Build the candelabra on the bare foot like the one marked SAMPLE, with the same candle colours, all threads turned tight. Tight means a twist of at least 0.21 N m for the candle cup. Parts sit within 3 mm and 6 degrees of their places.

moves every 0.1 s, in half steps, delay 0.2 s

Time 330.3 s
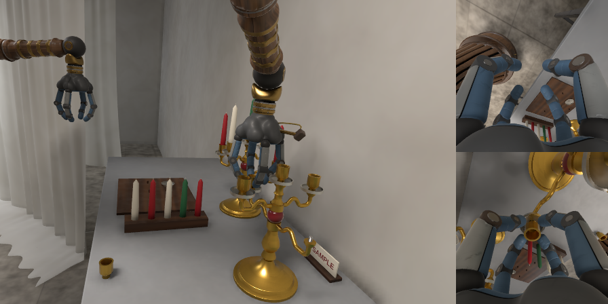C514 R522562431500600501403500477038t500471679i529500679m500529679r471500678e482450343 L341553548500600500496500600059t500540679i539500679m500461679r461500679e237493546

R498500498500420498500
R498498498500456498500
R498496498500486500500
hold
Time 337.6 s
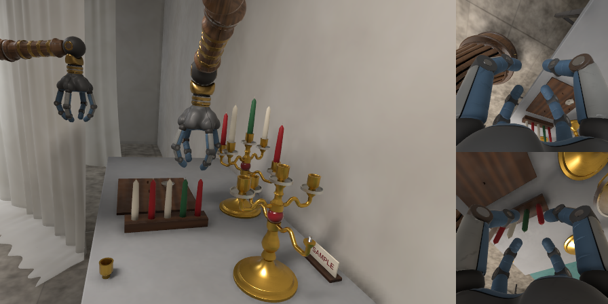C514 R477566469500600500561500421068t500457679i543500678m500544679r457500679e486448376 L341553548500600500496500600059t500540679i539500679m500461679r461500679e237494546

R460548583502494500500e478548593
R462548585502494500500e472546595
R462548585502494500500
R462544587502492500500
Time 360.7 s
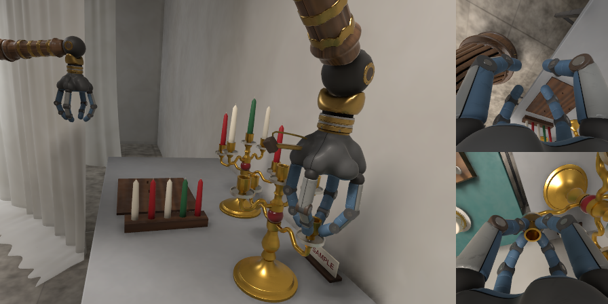C514 R545561370498600500574502568024t500480680i522500679m500523679r478500678e473432323 L341553547500600500496500600059t500540679i539500679m500461679r461500679e237494546

R500498500500598498500
R500496500498598498500i484501491m500485492e508482527
R500498500498598500500e510480535
R500498500498600500500
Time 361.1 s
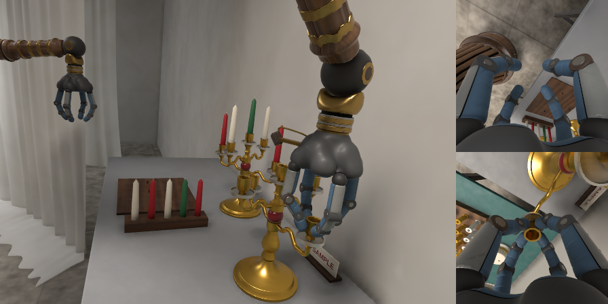C514 R545561370498600500600502499024t500480680i522499679m501523679r478500678e474427327 L341553548500600500496500600059t500540679i539500679m500461679r461500679e237494546

R500496498498602498500e507482529
R500496498498600498500e508480535
R499496496498598498500
R499498496498596498500
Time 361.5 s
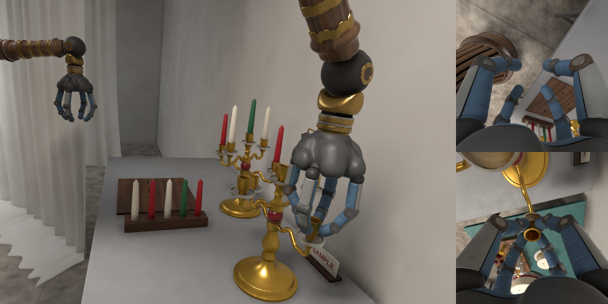C514 R545562370498600500570501429024t500480680i522500679m500523679r478500678e476422333 L341553548500600500496500600059t500540679i539500679m500461679r461500679e237494546

R499496496498594500500e505502511
R499496496498594500500e502508500
R497498497498594498500e503504503
R497498497498594498500e500502502
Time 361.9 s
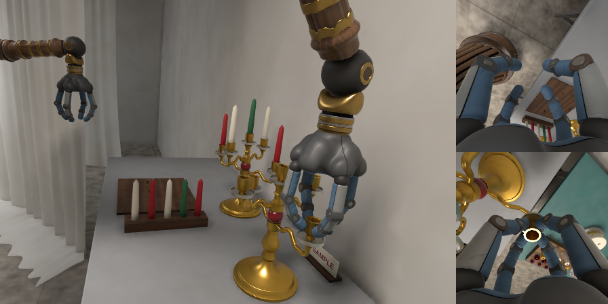C514 R545562370498600500504500400024t500480680i522500679m500523679r478500678e477420337 L341553548500600500496500600059t500540679i539500679m500461679r461500679e237494546

R497496497498594500500e503506503
R497496497498582500500t501512493i485501492m501485493r513500493e503506503
R495498497498546500500
hold
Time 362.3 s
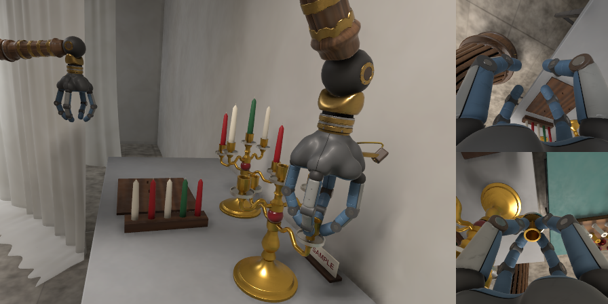C514 R545562370498600500437499422024t500480680i522500679m500523679r478500678e477420337 L341553548500600500496500600059t500540679i539500679m500461679r461500679e237494546

R495496497
hold
Rt500508496i490500495m501490495r509500496
R495498497500494500500t500502499i498500499m500498499r502500499
R495498497500488500500t500499500i501500500m500501500r499500500e499516486
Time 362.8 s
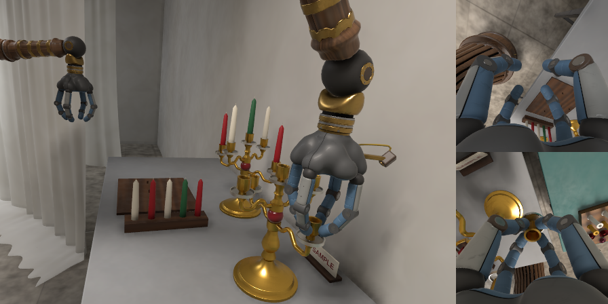C514 R545562370498600500428499431024t500480679i522500679m500523679r478500678e477420337 L341553548500600500496500600059t500540679i539500679m500461679r461500679e237494546

R495498497500478500500t500499500i501500500m500501500r499500500e498526474
R495498497500462500500t500499500i502500500m500502500r498500500e495536462
R496500499500430500500t500499499i502500499m500503499r498500499e488560439
R496500501502404502500t500493499i506500500m500506500r493501500e483590424
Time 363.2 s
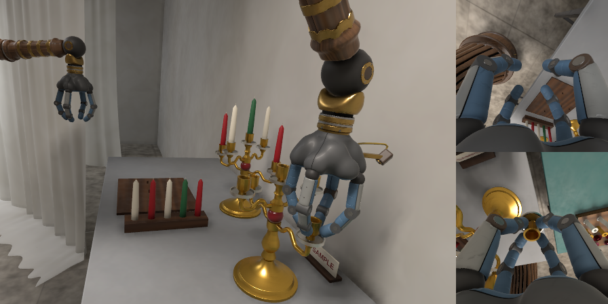C514 R545561370499600500437499422028t500477680i524500679m499525679r476499679e476422333 L341553548500600500496500600059t500540679i539500679m500461679r461500679e237494546

R496498499502396502500t500493499i506500500m501504500r494501500e477602425
R498498498502398500500t500495499i504500500r497500500e476608438
R500498500502402500500t500499500i501500500
R498498500502406500500t500501500
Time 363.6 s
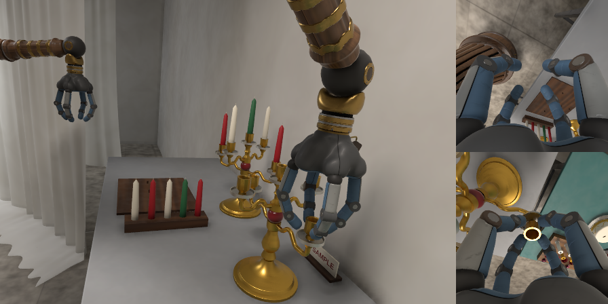C514 R545561370498600500503500400040t500470679i529500679m500530679r470500678e472438318 L341553547500600500496500600059t500540679i539500679m500461679r461500679e237494546

R497496503502408500500r501500500
R497498503502408500500
R498498500502408500500e500508502
R498498498502408500500
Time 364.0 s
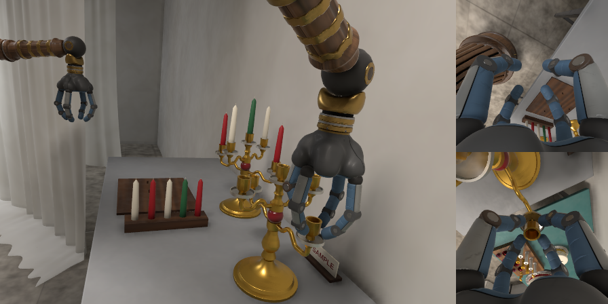C514 R545561370498600500569501428040t500471679i529500679m500530679r470500678e469449312 L341553548500600500496500600059t500540679i539500679m500461679r461500679e237494546

R496498499500408500500e503504505
R496498501500408500500
R498496500502408500500
R496498499502408500500e500506500
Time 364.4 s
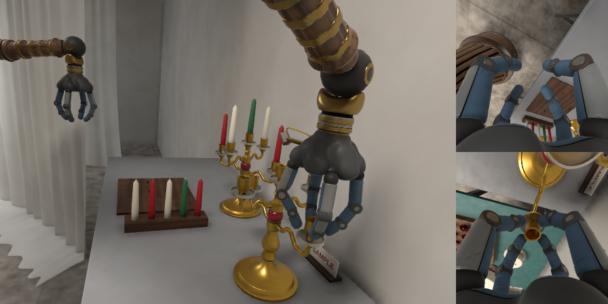C514 R545562370499600500600501491039t500471679i529500679m500530679r471500678e469450312 L341553547500600500496500600059t500540679i539500679m500461679r461500679e237494546

R496498501502408500500
R498496500500406500500e506504509
R498498500500408500500
R496496501502408500500e503508503
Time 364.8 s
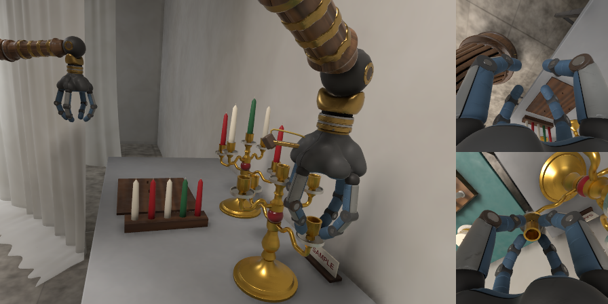C514 R545561370499600500581501559039t500471679i529500679m500530679r471500678e468452311 L341553547500600500496500600059t500540679i539500679m500461679r461500679e237494546

R496498499502408500500
R498496498500408500500e503504505
R496498501500408500500e506502509
R498496502502408500500
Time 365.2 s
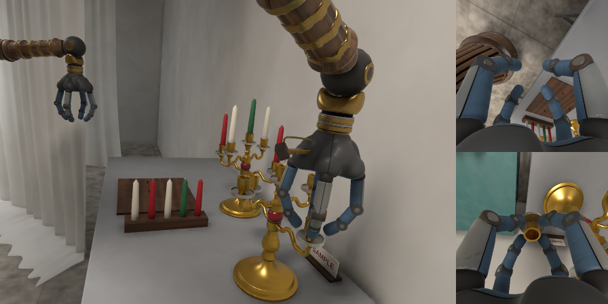C514 R545561370498600500522500598039t500471679i529500679m500530679r471500678e468453311 L341553547500600500496500600059t500540679i539500679m500461679r461500679e237494546

R498496500502406500500e500504502
R498498498502406500500
R496498501500408500500e501502504
R496498501500408500500
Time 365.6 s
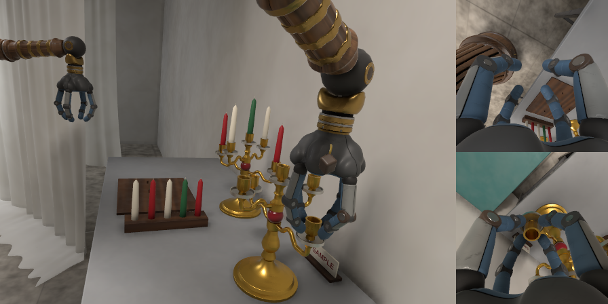C514 R545561370498600500452499588039t500471679i529500679m500530679r471500678e468454311 L341553547500600500496500600059t500540679i539500679m500461679r461500679e237494546

R496496501502408500500e506500507
R496498499502408500500
R498496498502408500500
R498496500502408500500e503502505
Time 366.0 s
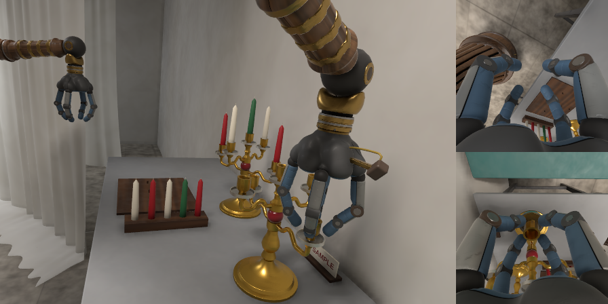C514 R545561370498600500406498535039t500471679i529500679m500530679r471500678e468454311 L341553547500600500496500600059t500540679i539500679m500461679r461500679e237494546

R498498500502408500500
R496498501502428500500
R496498499500468500500
R498496498
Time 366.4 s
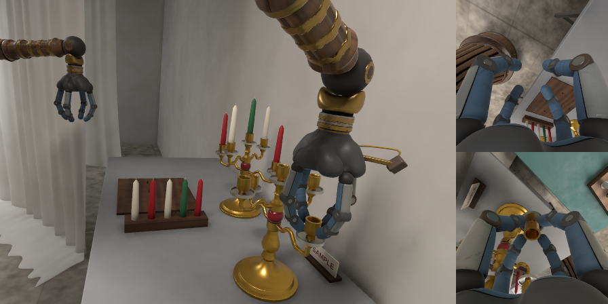C514 R545561370498600500406498466039t500471679i529500679m500530679r471500678e467455311 L341553547500600500496500600059t500540679i539500679m500461679r461500679e237493546

R498496500500500500500
hold
hold
R498498498500502498500t500505500i495500500m500494500r504500501
R498498498500506498500
